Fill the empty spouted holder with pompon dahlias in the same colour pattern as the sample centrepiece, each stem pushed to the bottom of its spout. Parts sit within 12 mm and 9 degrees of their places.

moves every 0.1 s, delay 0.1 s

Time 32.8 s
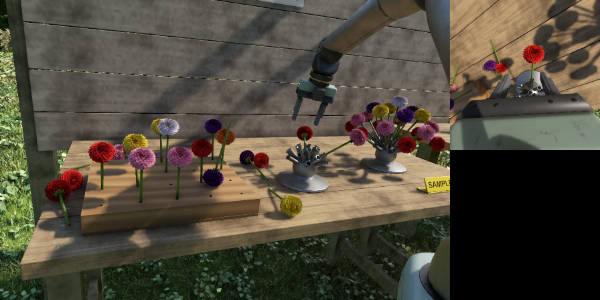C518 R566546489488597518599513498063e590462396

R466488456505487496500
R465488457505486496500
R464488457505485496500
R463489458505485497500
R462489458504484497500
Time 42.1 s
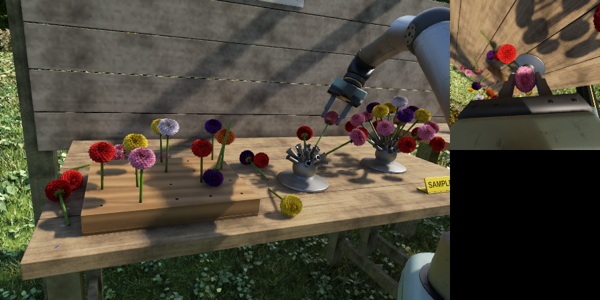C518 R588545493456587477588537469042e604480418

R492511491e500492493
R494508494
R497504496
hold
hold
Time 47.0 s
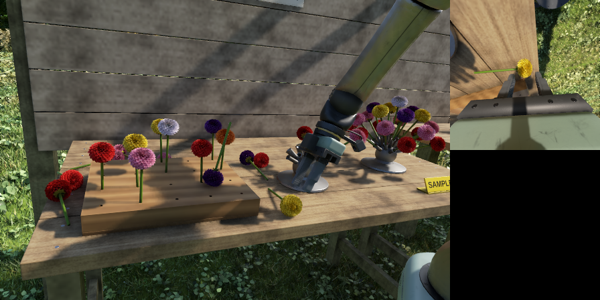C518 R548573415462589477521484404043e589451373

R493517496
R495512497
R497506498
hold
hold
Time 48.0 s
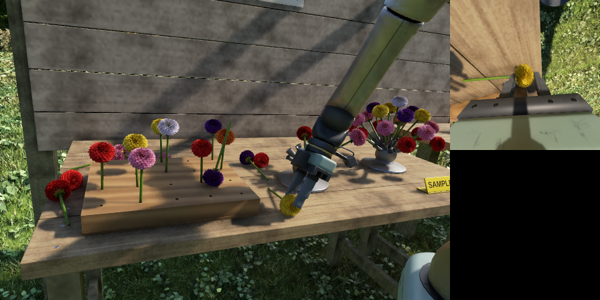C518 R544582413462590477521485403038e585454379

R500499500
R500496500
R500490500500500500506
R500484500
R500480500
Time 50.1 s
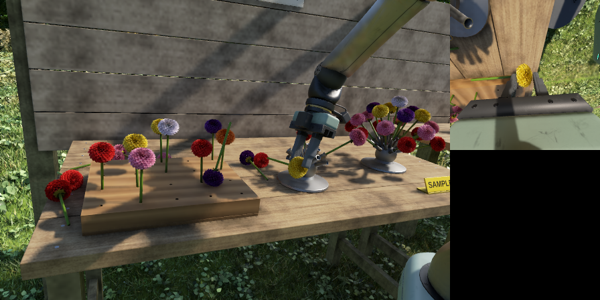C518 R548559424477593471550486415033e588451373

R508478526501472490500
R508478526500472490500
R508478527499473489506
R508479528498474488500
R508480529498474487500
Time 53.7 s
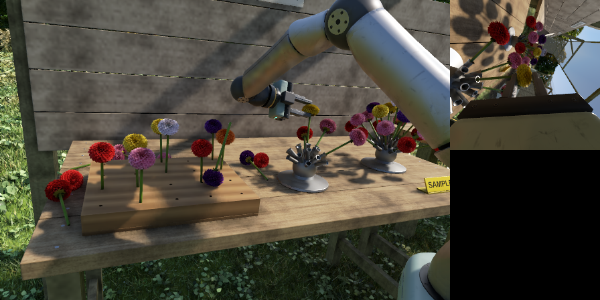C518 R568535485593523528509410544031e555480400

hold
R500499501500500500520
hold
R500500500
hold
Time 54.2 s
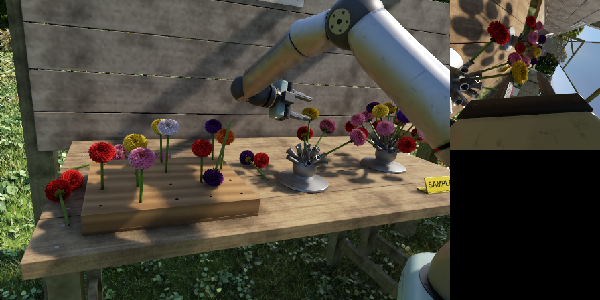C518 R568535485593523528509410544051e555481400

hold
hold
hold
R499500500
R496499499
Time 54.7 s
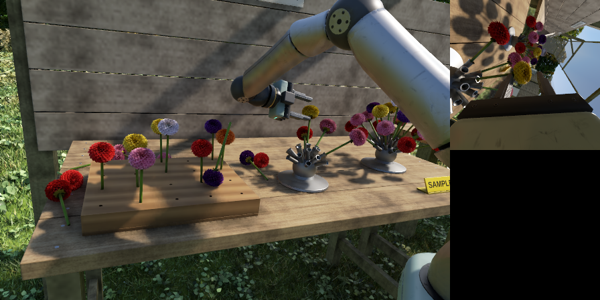C518 R568535485593523528509410544051e555481400

R490498497
R483496495500500501500
R473494493500500507500
R464492490500499513512
R458492488500498520500
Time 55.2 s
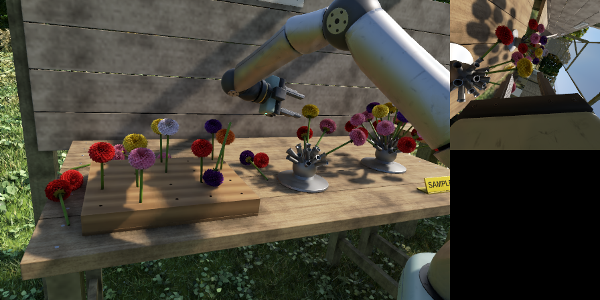C518 R558533482591530528515411544051e553481399

R455494488500497526500
R455497488500496529500
R454499488499495530500
R455501489499495530500
R456502489499495529500
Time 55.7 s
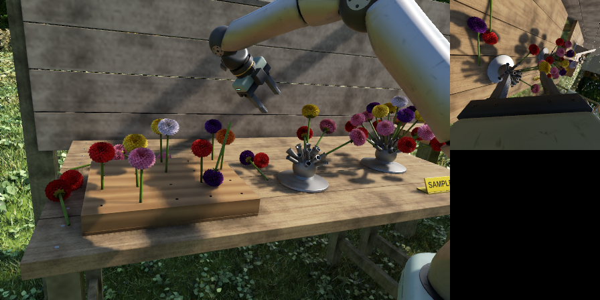C518 R533531475563570533553430548063e557473393

R456502488499495529500
R455503488498495530500
R456504489497494530500
R458505490497494529500
R463506492497495526500
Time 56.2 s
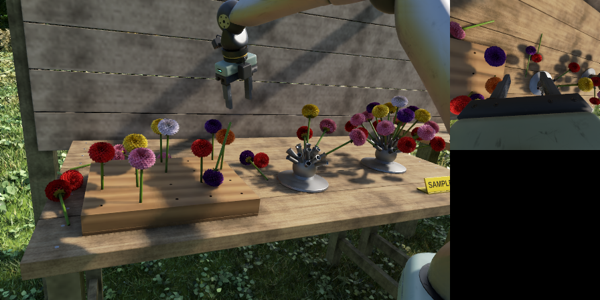C518 R508532468512594533576470557063e566465388

R469508494496495522500
R479509497496496516500
R490507500498498510500
R497505501
hold
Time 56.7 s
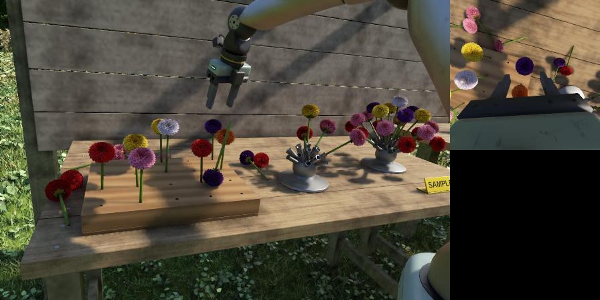C518 R496536465481594527578498563063e572463389

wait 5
R500501500
hold
hold
hold
R499507502
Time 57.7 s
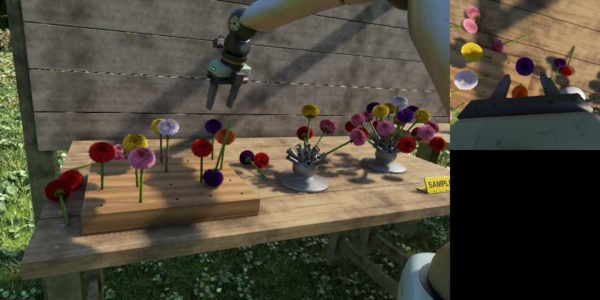C518 R496536466481594527578498563063e573463389

R497514504499500501496e500506510
R495522507
R495526508499500500500
R494526507500500499496
R495523507500500500500
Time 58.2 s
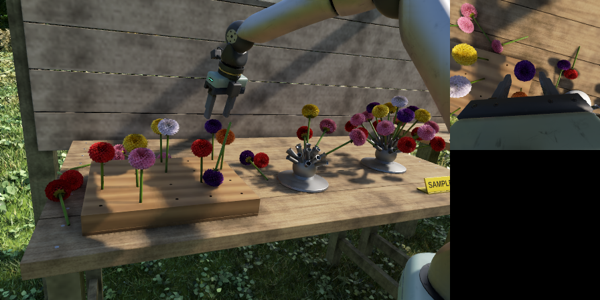C518 R494545468480595526578499563059e571467394

R497518505
R498513504
R499506501
hold
R500500500
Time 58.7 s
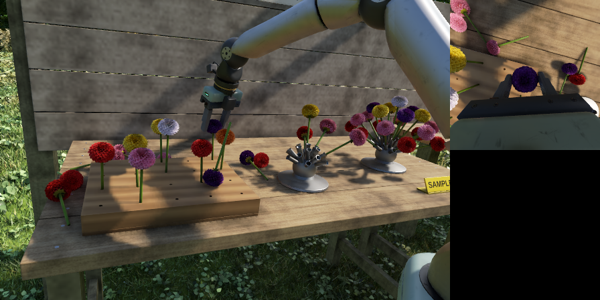C518 R493554471480595526578499563055e568471398

R500500500500500500496
R500500500
R500500500500500500496
hold
R500500500500500500496
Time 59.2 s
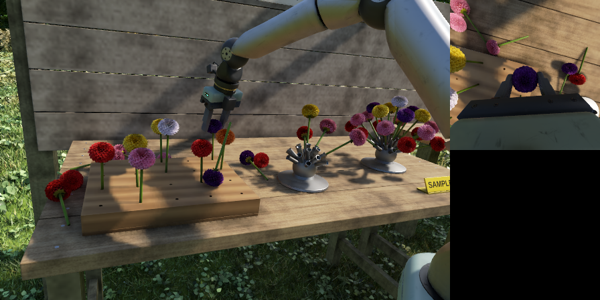C518 R493554471481595526578499563050e568471398

R500498500
R500496500500500500496
R499490501
R499484501500500500496
R499477501
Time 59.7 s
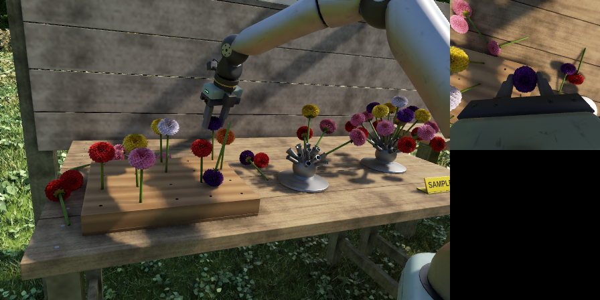C518 R492551471481595526578499563047e568470397

R499474501500500500496
R499479500
R499486500500500500496
R500493501
R500498501500500500506
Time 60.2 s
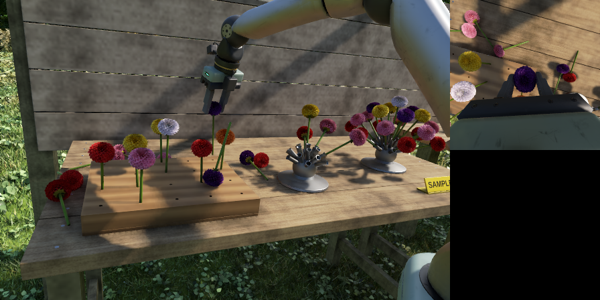C518 R492540471480595526578499563044e569469396

R500500500
R500500500500500500506
R502500500
R508498500
R517494501500500500506
R532490502
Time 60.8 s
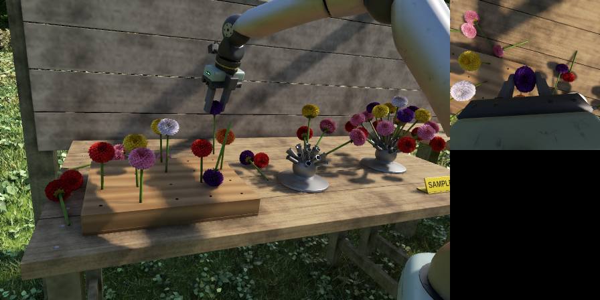C518 R493540471480595526578499563042e570468395

R546489502
R554489500496503502500
R555489499491506504506
R554488498487509505500
R554487497484513506500
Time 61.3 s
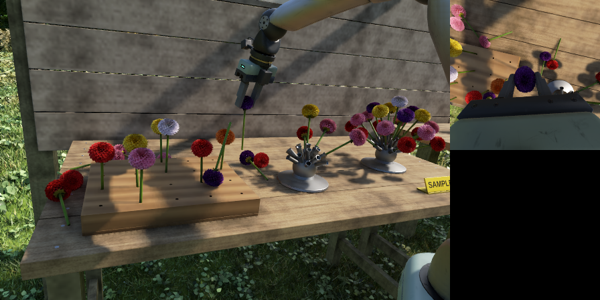C518 R518534472478595521580505559041e585459390

R553486498484515506500
R553485499485517505500
R553485499487519504500
R553487499489520503500
R554490501492521503500
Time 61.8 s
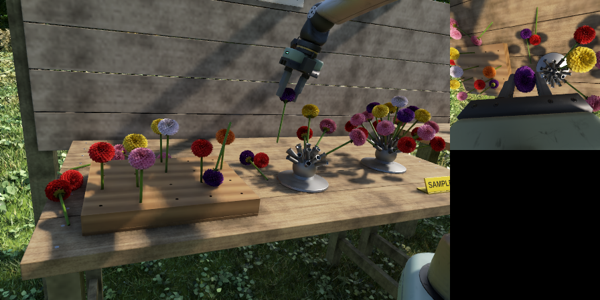C518 R548526472472596502592527528041e597456387

R554492502495521502500e518494488
R555497502499522502500
R553502504502523502500
R545506504504521502500
R536510503505518501500
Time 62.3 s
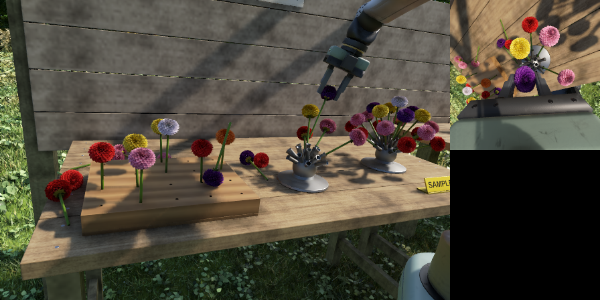C518 R578523473468594508593533486041e606453380

R522510502505513501500
R509508501504507500500
R503505500502503500500
hold
hold
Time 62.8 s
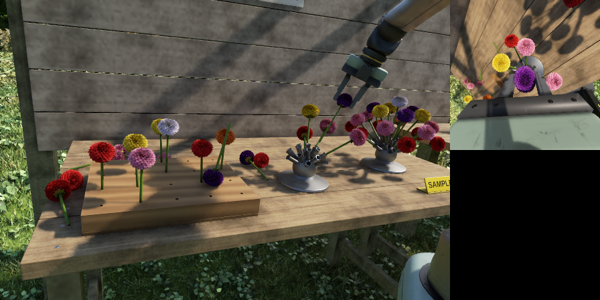C518 R588527474469593522588536470041e607451374

hold
hold
hold
R499500500
hold
R499500500
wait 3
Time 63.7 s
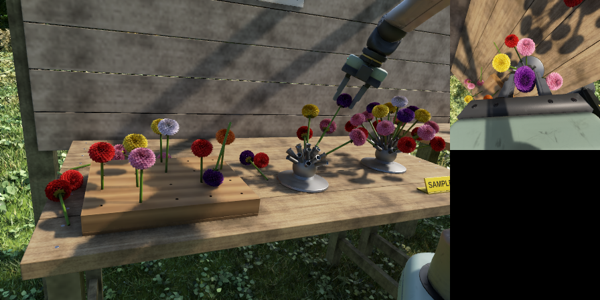C518 R588527474469593522588537470041e607451374

R499502500
R497505499
R496508499
R496509499
R495511498
R494513498
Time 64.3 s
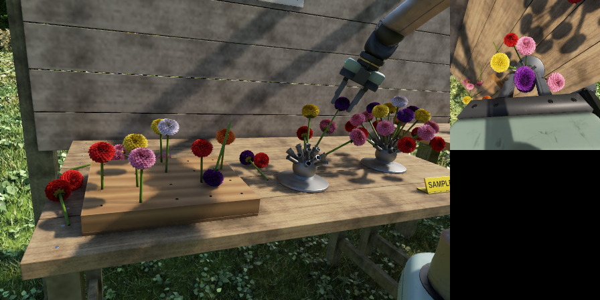C518 R587530474469593522588537470041e606451375

R493514498
R493515498
R495511498
R498506499
hold
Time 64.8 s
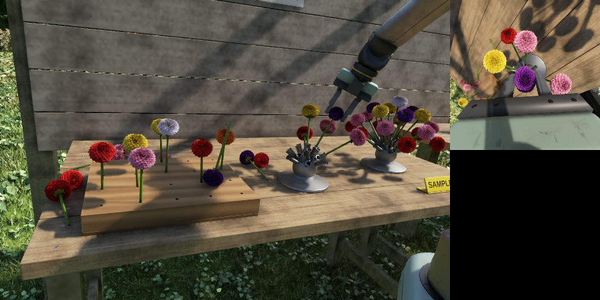C518 R583538473469593522588537470041e606451376

hold
hold
hold
R500500500500500500522
hold
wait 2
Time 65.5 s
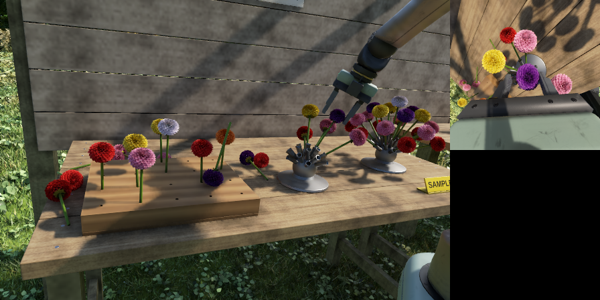C518 R583538473469593522588537470063e606451376

hold
hold
hold
R500498500
R501496499
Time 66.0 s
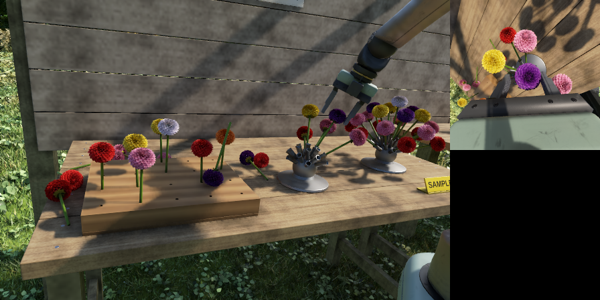C518 R583538473469593521588537470063e606451376

R503490497
R505484496
R506479493
R503478490
R491484481499498500500
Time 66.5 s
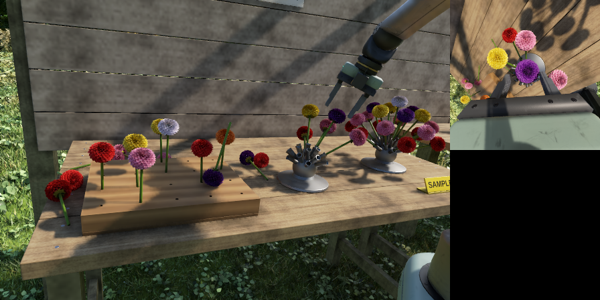C518 R585532471469593522588537470063e606450372

R476492472497495501500
R463496465495491501500
R455496464494487502500
R450496467494484503500
R447497471495482503500
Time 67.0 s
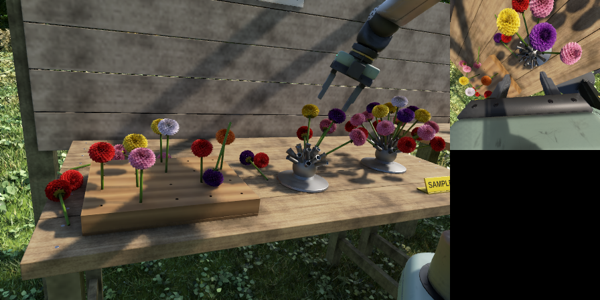C518 R571526455465593511591537479063e603447362

R445498476496481502500
R444499479497480502500
R444499483499480502500
R444500485501481502500
R443500487503481501500e491506520
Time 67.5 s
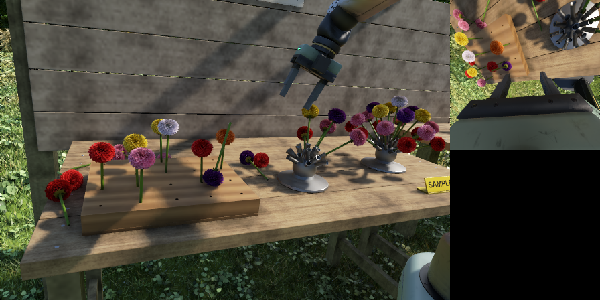C518 R544525442461592493592539507063e598448366

R443500489504481501500
R444501490505482501500
R443503489507482500500
R444503489508482499500
R445503489508482498500
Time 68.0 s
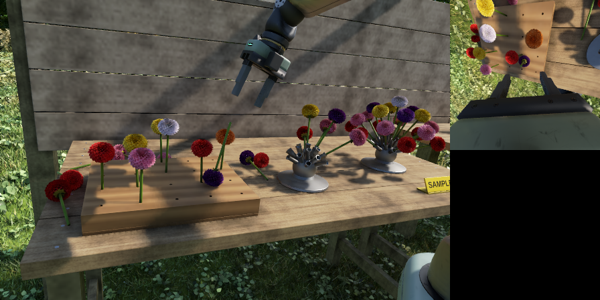C518 R509526434465593486581537546063e590453377

R445504488508483498500
R445505486509484497500
R446506484510484496500
R447507482510484496500
R449508481510484495500
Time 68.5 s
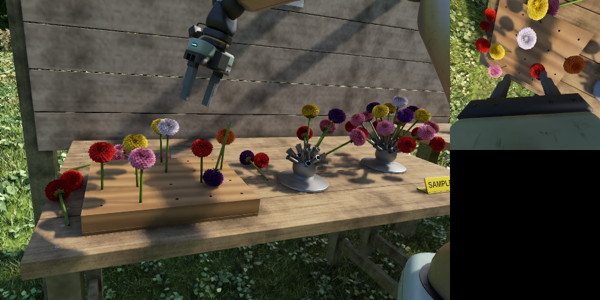C518 R479528426474596492562523575063e572461386

R451509479510485494500
R457510478509487494500
R466510480508488495500
R478509487506491496500
R489507493504495497500
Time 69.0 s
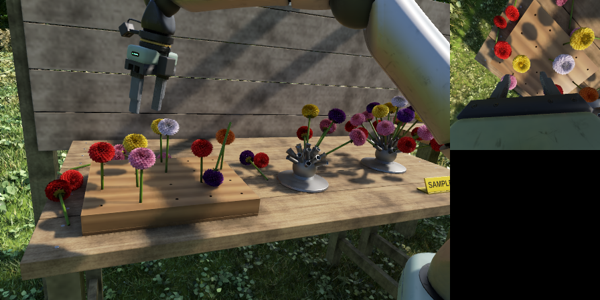C518 R454533414485599503540503591063e549474384

R496504497502497499500
R499501499501499500500
hold
hold
hold
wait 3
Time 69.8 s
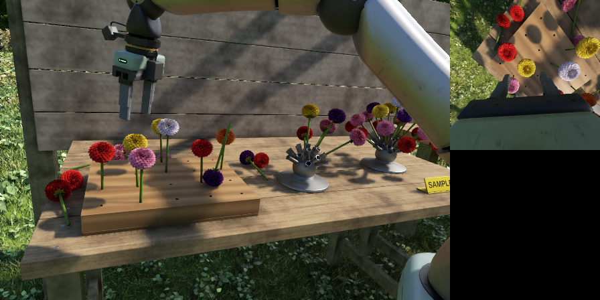C518 R451535412488599507536498593063e545476383

R501500501
hold
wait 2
R499507500
R499515501500500500496
R499523502
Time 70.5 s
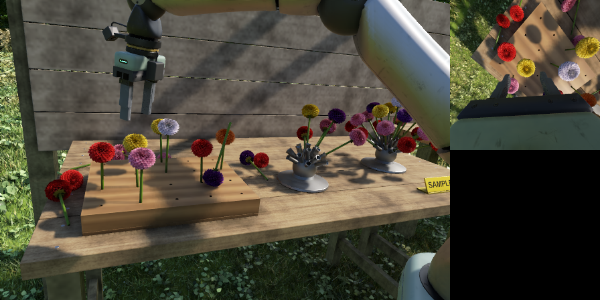C518 R451536412488599507536498593063e545476383

R498528503499500500496
R497528502499500501495
R497525501e498506507
R498518501e498506506
R498514501e497505504
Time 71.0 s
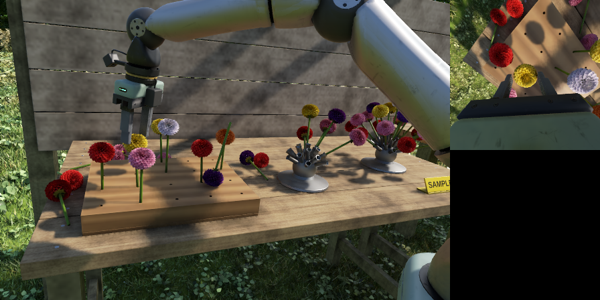C518 R450550413487599506536499593054e544479386

R499506500
R500501500
hold
R500500500500500500496
hold
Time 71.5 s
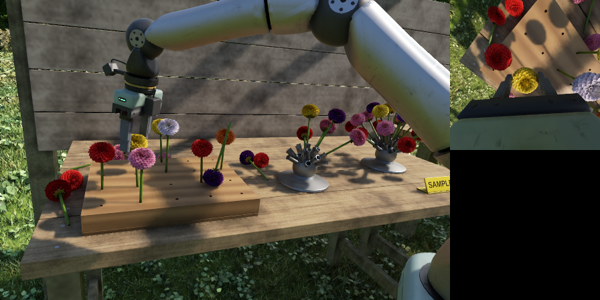C518 R450554414487599506536499593054e543480387

R500500499500500500496
hold
R500500500500500500496
R499499500
R499496500500500500496
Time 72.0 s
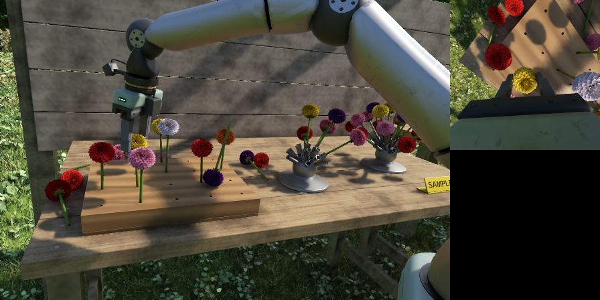C518 R450554414487599506536499593049e543480387

R499490500
R499483500500500500496
R499478500
R498474501500500500496
R498478500
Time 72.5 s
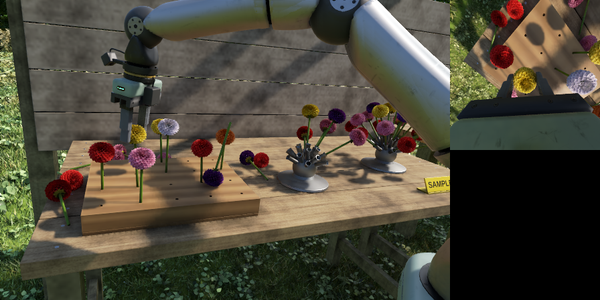C518 R449547414487599506536499593046e543479386

R499486500500500500496
R500494500
R500498501500500500506
hold
R500500500500500500506
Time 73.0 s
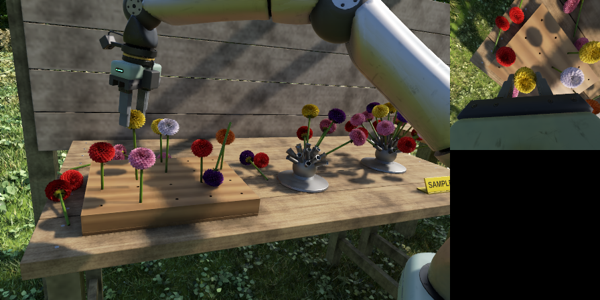C518 R449540414487599506536499593043e543479385

R501499500
R506496502
R514491504499501501506
R526482505498502502500
R537474507496503503500
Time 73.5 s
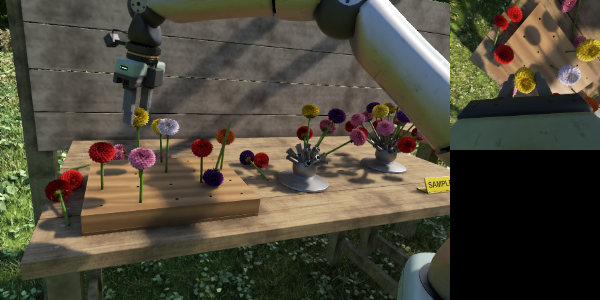C518 R452538415487599506536499593042e546476385

R544471508495505504500
R547472507494507505500
R548474505493508507506
R549476505493509508500
R550480505493511509500
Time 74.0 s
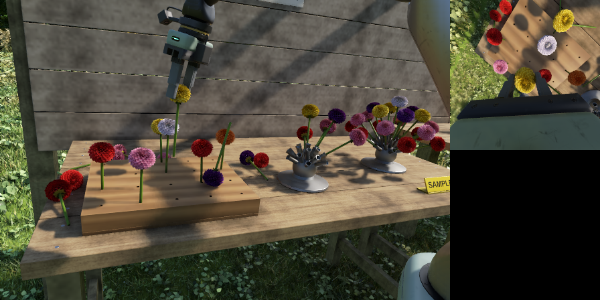C518 R475523419477597498545512588041e570460382

R551484505494513510500
R552488506496514510500
R553490506497515510500
R553494508498516509500
R553497509498516508500
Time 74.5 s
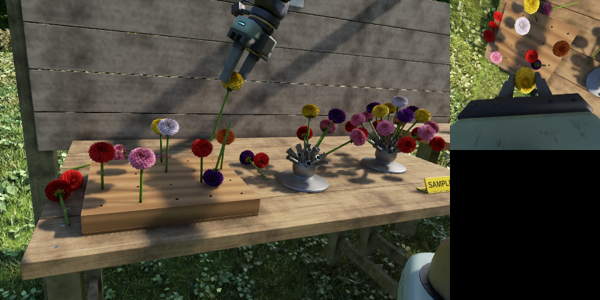C518 R504515423458591497562531573041e593448362

R554500511499517506500
R554502513500518505500
R554504514501519504500
R554505515501520503500
R554506516501520501500
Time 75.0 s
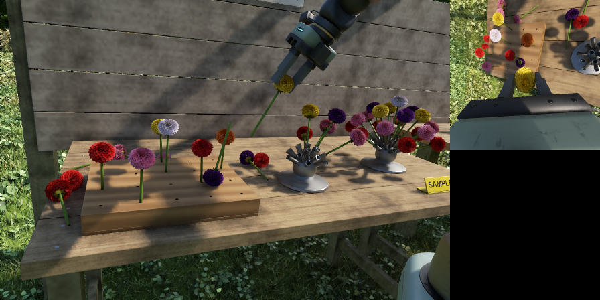C518 R534515430448585513578540548041e600446341

R553508517501521500500
R553509518501521500500e496501489
R553509520500522499500
R552511521500523499500
R549513521500523498500
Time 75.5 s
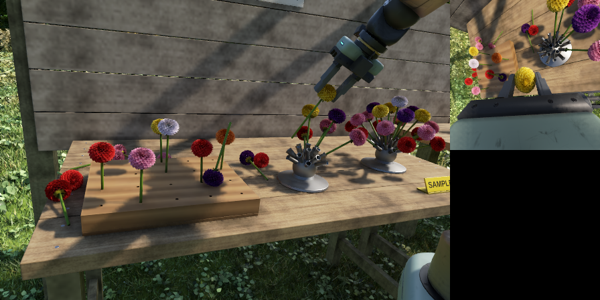C518 R564519440456584533590541514041e600446334

R541513519500521498500
R531512517500519498500
R519510511500514498500
R507507506501508499500
R501504503
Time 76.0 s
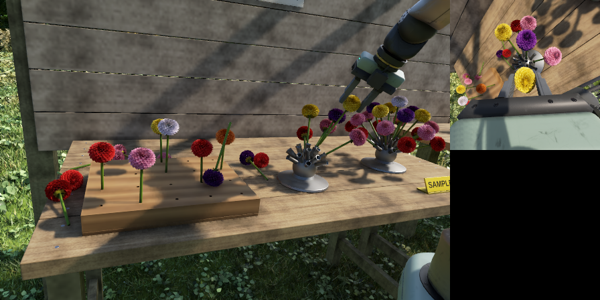C518 R583526450474585546590539480041e599446338

hold
R500500500
hold
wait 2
R499502500499500500500
R499504501498500500500
